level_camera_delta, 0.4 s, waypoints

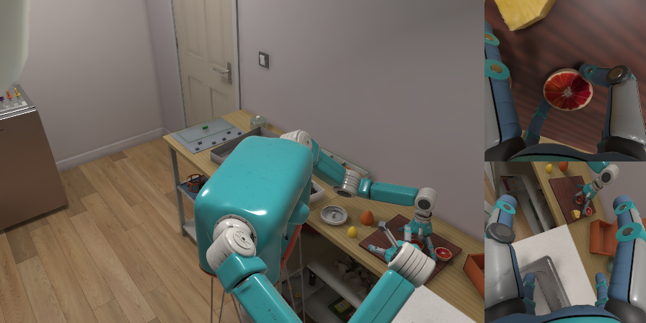R 380 762 729, 26 64 73, 93 4 -37, 126, tips 0 -73 123, 72 0 123, 0 72 123, -72 0 123. L 638 1129 1132, 1 100 -6, -93 -1 -38, 50, tips 0 31 123, 91 0 113, 0 -32 123, -92 0 112. Base. Camera 1172, -2 54 84, 100 3 0

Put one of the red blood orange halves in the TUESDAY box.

R500500500 L499467500500500500485t500496499i497500501m500506498r500500501 B500500500
